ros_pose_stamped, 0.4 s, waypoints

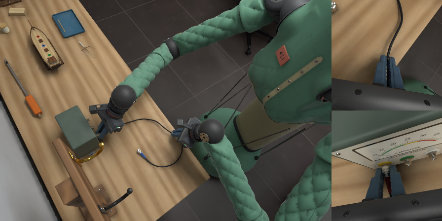R 842 2 38, 54 27 -79, 34 -94 -9, 14. L 545 66 38, 39 -36 -85, -68 -73 0, 4. Camera 764 326 897, -22 -39 -90, -96 26 12
right_pose: {position: {x: 0.8424, y: 0.0020, z: 0.0382}, orientation: {x: -0.935, y: -0.149, z: -0.305, w: 0.098}}
right_gripper: {position: 0.0138}
left_pose: {position: {x: 0.5454, y: 0.0663, z: 0.0375}, orientation: {x: 0.895, y: -0.351, z: 0.256, w: 0.099}}
left_gripper: {position: 0.0038}

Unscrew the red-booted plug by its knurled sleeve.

right_pose: {position: {x: 0.8399, y: 0.0044, z: 0.0388}, orientation: {x: -0.909, y: -0.220, z: -0.337, w: -0.108}}
right_gripper: {position: 0.0000}
left_pose: {position: {x: 0.5452, y: 0.0660, z: 0.0377}, orientation: {x: 0.896, y: -0.350, z: 0.256, w: 0.101}}
left_gripper: {position: 0.0000}
